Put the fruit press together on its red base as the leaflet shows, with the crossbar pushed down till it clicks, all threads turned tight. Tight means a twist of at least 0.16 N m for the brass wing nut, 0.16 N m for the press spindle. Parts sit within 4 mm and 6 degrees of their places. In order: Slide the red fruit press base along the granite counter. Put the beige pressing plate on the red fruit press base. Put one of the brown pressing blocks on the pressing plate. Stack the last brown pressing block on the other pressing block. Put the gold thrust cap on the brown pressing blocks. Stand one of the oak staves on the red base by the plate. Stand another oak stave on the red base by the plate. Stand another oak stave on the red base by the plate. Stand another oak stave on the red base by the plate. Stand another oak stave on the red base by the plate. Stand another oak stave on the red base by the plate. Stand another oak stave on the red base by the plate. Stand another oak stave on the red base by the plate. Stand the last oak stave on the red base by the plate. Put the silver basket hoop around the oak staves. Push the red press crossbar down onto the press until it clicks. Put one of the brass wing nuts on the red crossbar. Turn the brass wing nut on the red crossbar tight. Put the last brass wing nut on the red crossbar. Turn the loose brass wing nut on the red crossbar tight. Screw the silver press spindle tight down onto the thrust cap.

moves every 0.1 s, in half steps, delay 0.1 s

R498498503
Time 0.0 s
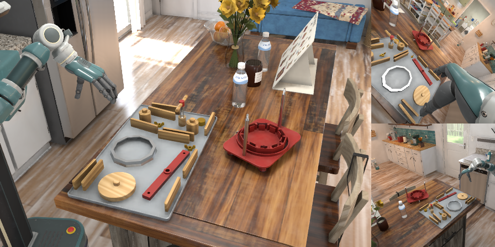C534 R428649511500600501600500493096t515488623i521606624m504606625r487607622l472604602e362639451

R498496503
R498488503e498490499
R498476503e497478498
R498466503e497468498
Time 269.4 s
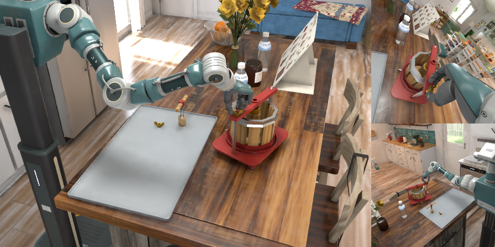C534 R538671521502600503582497557021t515528624i523563625m506564625r490540565l479539559e445653519

R499498504500532500500t501512497i499494499m500493498r500500497
R501498506499532504500t502506499i500499500m500496499r500500497l501500497
R502498507498534509500t503503500r500500497
R502498504497534508500t504502500r500500497l501501498
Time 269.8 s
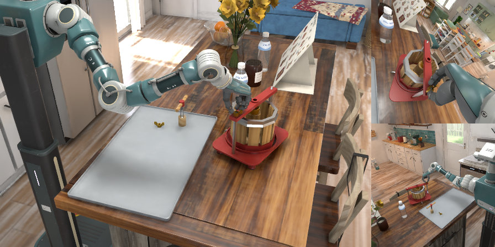C534 R538671522499600503593500536016t512530623i523559624m507563625r490540561l479539555e442654518

R499498504498532503500t505502500i501502501m500497500r500500497l500500498
R498498503500534500500t506502500r499501498l500501499
R499498502502532501500t506501500i501502501m499498500l499501499
R499500504500524500500t505501500r499501501l500501501
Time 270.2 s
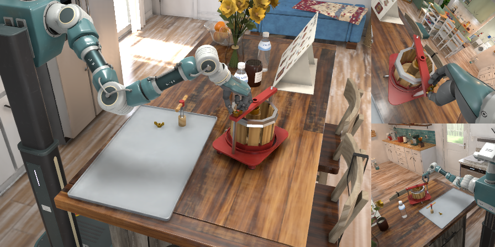C534 R539670522498600502599501512019t511529624i524561625m507564626r490541559l479540554e441656518

R499500504500516500500t504502500i500503500m499500499r500501502l500500502
R498500503500514500500i500503500r500500503
R499500502500512500500t506502500r500500503l500499502
R499498502500512500500m499500500l501499502
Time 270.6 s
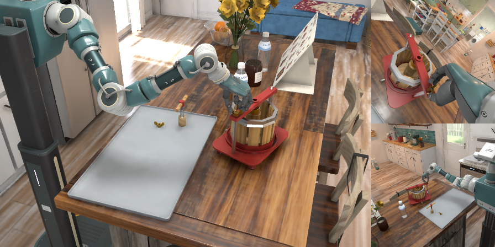C534 R539671522499600502600501502021t509528624i524564625m507565625r490541562l478540556e441657519

R499498502500512500500i500501500r500500502
R499500502500512500500
R499500502500512500500r500500501l500500501
R498498503500500500500r500500501
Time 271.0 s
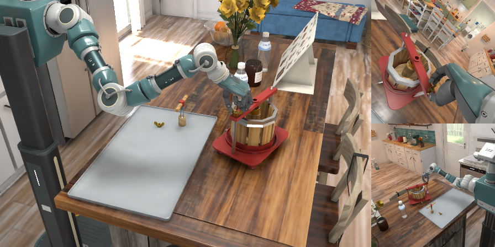C534 R539670522499600502600501494022t508528624i524565625m507565625r490541563l479539557e441657519

hold
hold
hold
hold
R499498502500512500500
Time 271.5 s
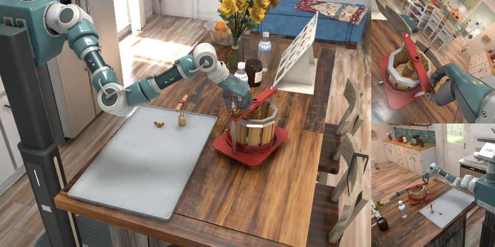C534 R539670522499600503600501497022t508528624i524565625m507565625r490541564l479539558e441657519

R499498502500520500500
R499498502500516500500
hold
hold
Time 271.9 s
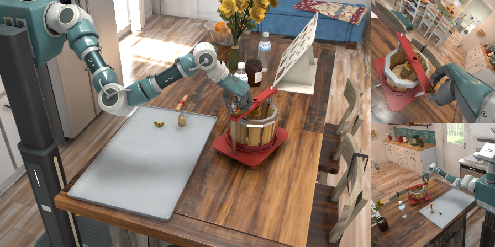C534 R539670522499600503599501488022t508528624i524565625m507566625r490541564l479539558e441657520

R497498500500488500500
R496496502500474500500t507501500i500501500m499500499
R496496502500470500500t507498501i500503501m499502500r500500501l500500501
R496492502498472499500t505496501i500504501m500504500r500500502l500500502
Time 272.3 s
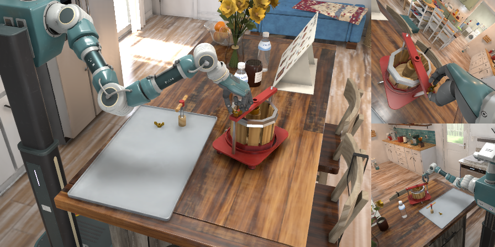C534 R539670522499600503600501503023t511528624i524566625m506566625r490541564l478539558e441657519

R498474503498482499500t504496500i500504500
R491458508500490500500t503497500m500503500
R464462531500480500500t501499500m500501500
R433478555499462502500
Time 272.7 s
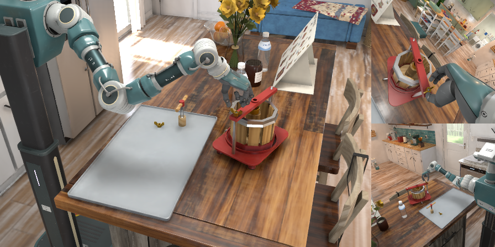C534 R536664524499600502598501518031t516524624i524569625m506570625r490541566l478539560e441655518

R411502571497456500500
R401522578497456500500
R398534581499456502500
R401540580499454502500
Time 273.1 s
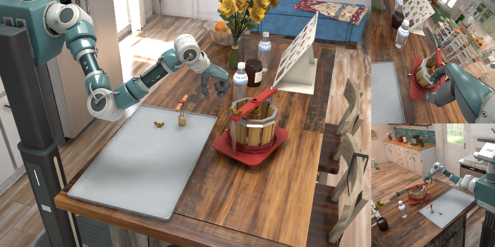C534 R516667539499600500587501549031t515524624i524570625m506570625r490541566l478539560e429663517

R403546582499456502500
R404548580502458501500
R405552579502458501500
R406558577499458502500
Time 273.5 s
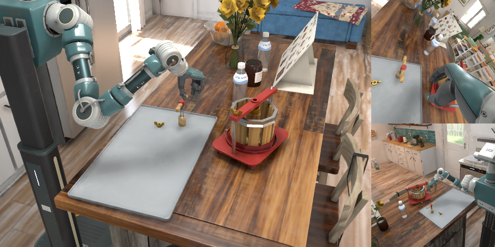C534 R495677556499600499567502574031t515524624i524570625m506570625r490541566l478539560e415671519

R407566575499454502500
R410572572500450500500
R416580567500452500500
R427590560500456500500
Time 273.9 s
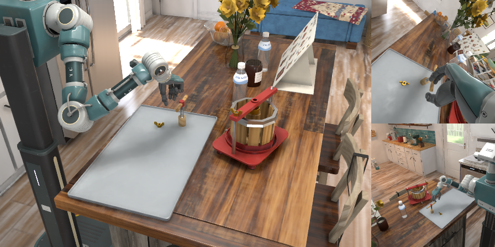C534 R476692570500600497538502593031t515524624i524570625m506570625r490541566l478539560e401676522

R446596544500468500500
R464594531500480500500
R482576517500490500500
R494552505500496500500
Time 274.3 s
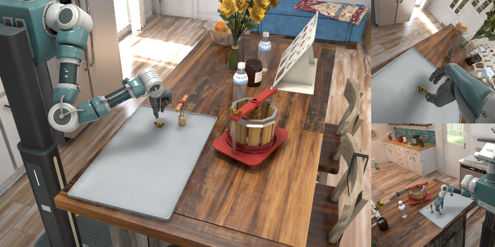C534 R468712577500600497521503598031t515524624i524570625m506570625r490541566l478539560e392679526

R499526502
R499508502
hold
hold
R497508500502500501500
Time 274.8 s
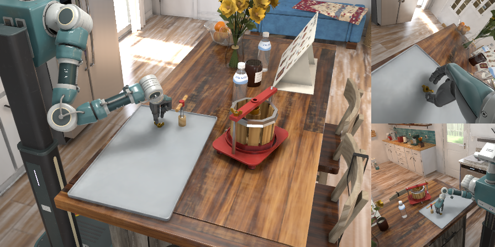C534 R468715577500600497520503598031t515524624i524570625m506570625r490541566l478539560e391679527

R498520499505498504500
R500524500e500508510
R499524502
R498520503
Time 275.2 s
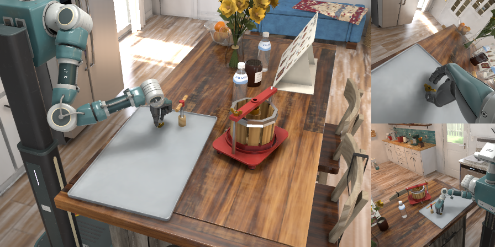C534 R468719577498600500519501598031t515524624i524570625m506570625r490541566l478539560e391681529

R499514502
hold
R499502502
hold
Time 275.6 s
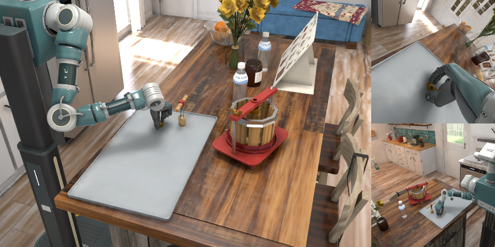C534 R468722577498600500519501598031t515524624i524570625m506570625r490541566l478539560e390681529

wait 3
R499500502
hold
hold
Rt500503500i500498500m500497500
Rt500506500i500496500m500495500
Ri500496500m500495500
Rt500505500i500496500m500495500
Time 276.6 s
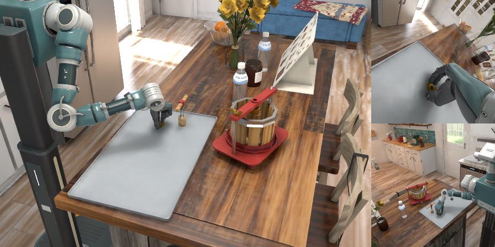C534 R468722577498600500519501598023t515528625i524566625m506566625r490541566l478539560e390681529

Rt500504500i500496500m500495500
Rt499504500i500496500m500495500
Rt499504500i500496500m500495500
Rt500505500i500495500m500494500
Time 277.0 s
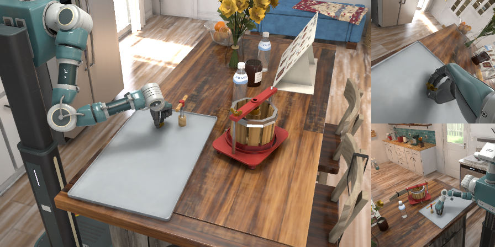C534 R468722577498600500519501598014t515532625i524562625m506561626r490541566l478539560e390681529

Rt500500499i500495500m500500499
Rt500500499i500495500m500500499
R499502502t500503499i500499500m500498499
Rt501511498i499498499m500494498r500500499l501500499
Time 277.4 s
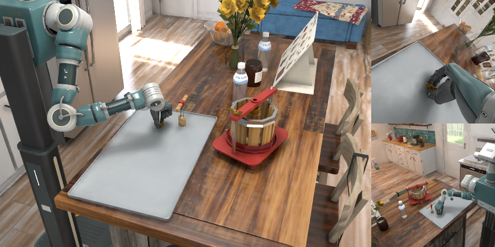C534 R468722577498600500519501598012t515532624i524558626m507560625r490541566l478539560e390681529

Rt501516496i499496498m499491497r500500497l501500497
Rt501517495i499495498m499491497
R499496502i499494498r500500497
R499476502m500491496r500500497l501500497
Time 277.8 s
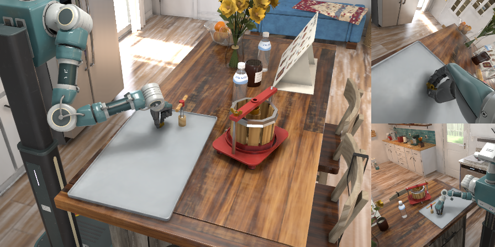C534 R468722577498600500519501598009t516535624i524557625m506560626r490541563l479539557e390681529

R499452502t501514495m500490495
R499422502r500500497
R503400502500502500500r500500497l500500498e534486478
R527394501500508500500t500515495m499489495l500500498
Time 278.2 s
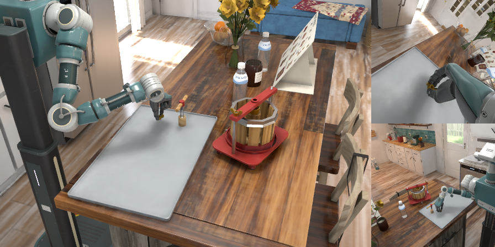C534 R468706576499600500520501598008t516535624i524557625m507560626r490540560l479539554e394678525

R555398497502514501500t500517494i498494498r500501497l500501498
R579408495502520501500t500519493i498493497m499488494
R593420493500522500500m500487494l500501499
R602432492500524500500t500516495i499494498m500488495r499501499l500501499
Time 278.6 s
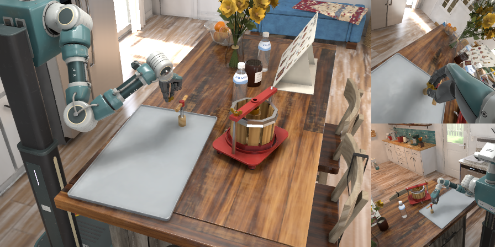C534 R485686575498600500533500594008t516535624i523556625m506559626r490541557l479540552e414674522

R607440491500526500500t500514495i499496498m500490495
R610444491500528500500t500517494i499495498m499488495l500501499
R613450490498528499500t500519493i499494498m499487494r500501499
R614454489498528499500t500520493
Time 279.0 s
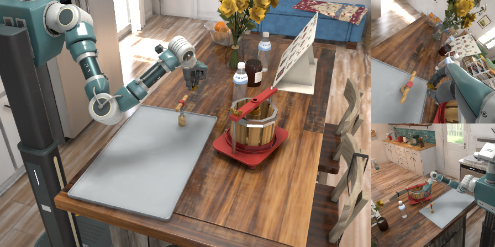C534 R509674572498600501552501586008t516535624i524557624m507560626r490542556l478541551e436666523

R616458490500528500500r500501499
R617464488500530497500
R617468488500530497500
R620472488498530499500
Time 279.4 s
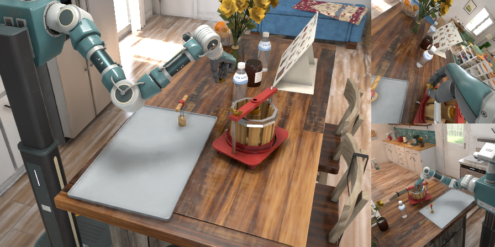C534 R535666570497600502569501573008t516535624i524556625m507560626r490543556l478542551e453656528

R621476486498530499500
R622484488500530497500
R620490488500530497500
R611502489498528499500
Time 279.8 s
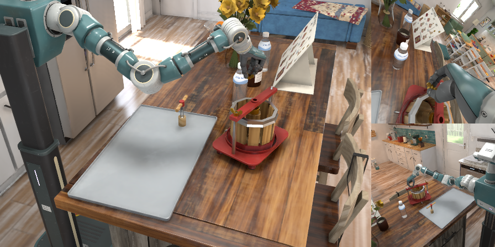C534 R562662568497600502583501556008t516535624i524556625m507560626r490543556l478542551e469641537

R596514490498524496500t500519493m498486493
R563524490498518496500
R530528490498510496500
R508520493
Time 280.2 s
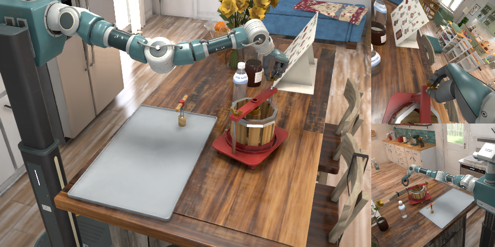C534 R578666566497600502590501544008t516535624i524556625m505559626r490543556l478542551e476629545

hold
Rt499513496i499497499m501489495
hold
hold
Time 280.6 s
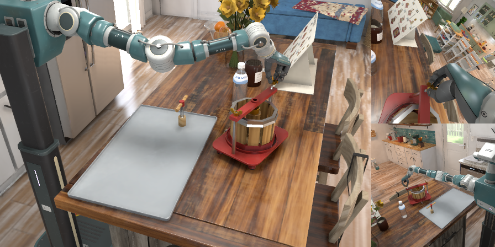C534 R578667566498600502590501544008t515535625i524557625m506559626r490543556l478542551e476629546

hold
R490500500
R486498499
R486498499
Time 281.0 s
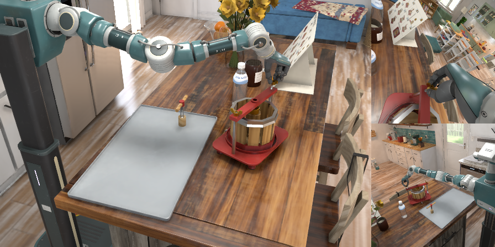C534 R578668566499600502590501544009t515534625i524556625m507559626r490543556l478542551e476630545

hold
hold
hold
R492500501498500499500
R489502502498500496500
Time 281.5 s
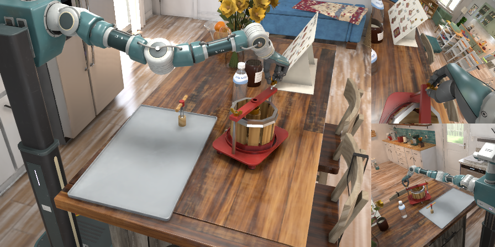C534 R577668566499600501590501544009t515534625i524556625m507559626r490543556l478542551e475631544

R489504502496500495500
R489506502496500495500
R489504502498500496500
R492504501
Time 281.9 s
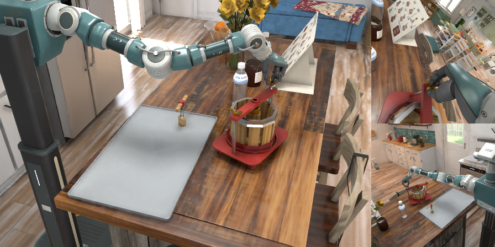C534 R576669566502600499590498544009t515534625i524556625m507559626r490543556l478542551e473635542

R494504501
R494504501
R494504501
R494504501
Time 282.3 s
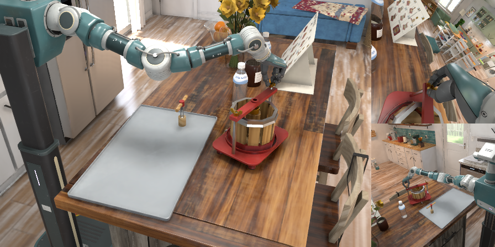C534 R576670566503600499590498544009t515534625i524556625m507559626r490543556l478542551e473635542

R496504499t499514495i500498499
R496506499t499516495i499497499m499488494
Rt499518494m499487494
R496506499t499520493i499496499m499486493
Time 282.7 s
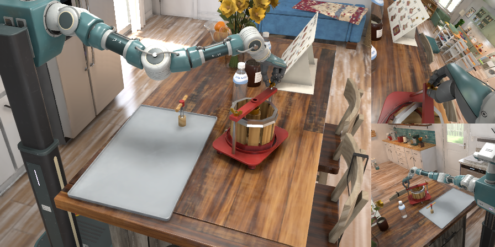C534 R576671566503600499590498544008t515534625i523556625m506559625r490543556l478542551e473635543

hold
hold
R497498500500500500500
hold
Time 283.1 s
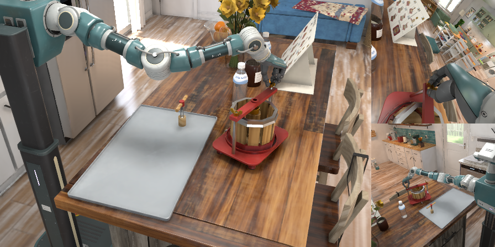C534 R576671566503600499590498544008t515534625i524556625m507559625r490543556l478542551e473635543

hold
hold
hold
Rt500515495i499497499m499489495
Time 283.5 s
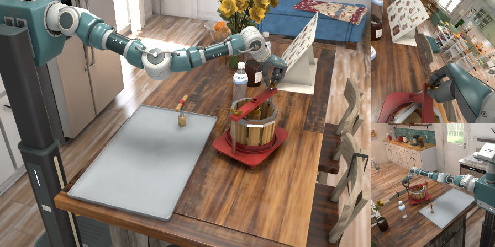C534 R576671566503600499590498544008t515534625i524556625m507559625r490543556l478542551e473635543

Rt500505499i500499500m500496499
Rt500499500i500501500m500501500
Rt500499500i500501500m500501500
Rt500498500i500502500m500502500
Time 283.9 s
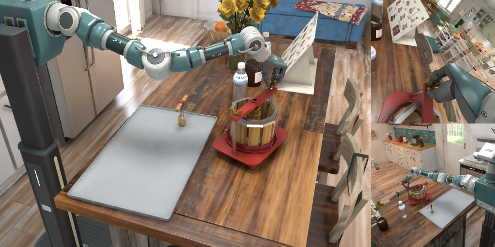C534 R576671566503600499590498544011t515532625i524557625m507561626r490543556l478542551e473635543

Rt500498500i500503500m500502500
Rt500495500i500507500m500505500r500499501l500499501
Rt500490499i500512500m500511499r500497503l501498503
Rt500489499i500513500m500511499r500498506l501498505
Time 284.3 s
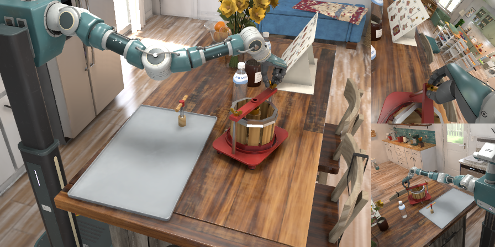C534 R576671566503600499590498544022t515528625i524564625m507566626r490541557l478541552e473635543

Rt500492500m500507500r500499504
Rr500500503
Rt500499500r500500502l500500502
R494498498501500498500r500500502
R491498486506500495500r500500502l500500502
